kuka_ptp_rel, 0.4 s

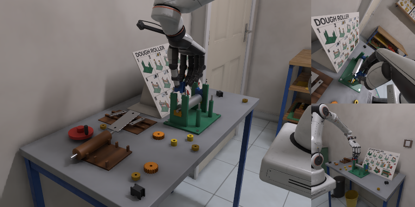R joints -20 10 106 -63 96 92, 542 34 188, 1 1 -100, -1 -100 -1, 14, tips 21 48 176, 30 83 178, 6 84 178, -18 77 173, -39 81 155. Torso joints 483. Base. Camera 51 881 496, 54 -76 -38, -81 -58 1

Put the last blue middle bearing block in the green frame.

PTP_REL {A1 -0.92, A2 1.56, A3 0.17, A4 -1.59, A5 0.61, A6 2.14}
GRIP(0.3)
